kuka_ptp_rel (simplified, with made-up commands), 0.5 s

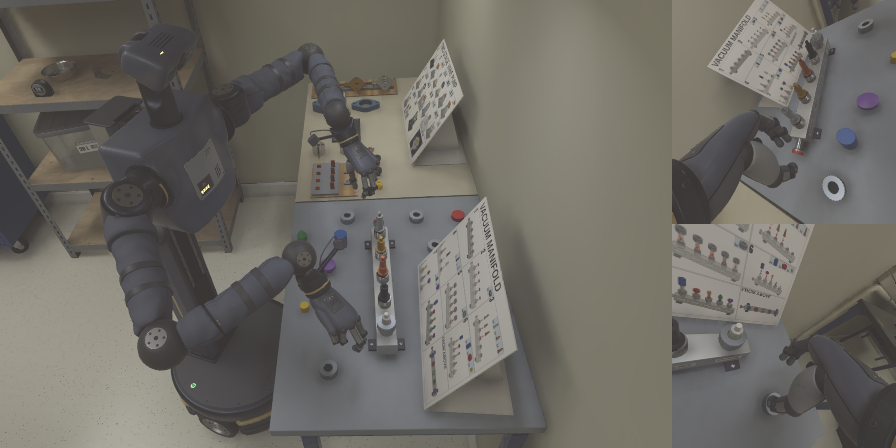R joints 66 46 -68 109 38 -92 79, 574 -229 117, 1 0 -100, 91 -40 1, 58, tips 15 10 124, 24 83 126, 6 83 125, -10 40 66, -22 39 60. L joints 96 72 -99 129 69 -54 35, 458 219 154, 0 0 -100, -87 49 0, 32, tips 15 -23 124, 24 -70 126, 7 -70 125, -10 -40 66, -22 -39 60. Torso joints 713. Base. Camera 833 -791 1062, -30 65 -69, 93 35 -7

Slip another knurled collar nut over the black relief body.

R: PTP_REL {A1 -8.31, A2 11.93, A3 -3.06, A4 4.26, A5 -1.77, A6 20.32, A7 -9.85}
R: GRIP(58.7)
L: PTP_REL {A1 -0.11, A2 0.08, A3 -0.07, A4 -0.09, A5 -0.05, A6 0.18, A7 -0.12}
L: GRIP(32.3)
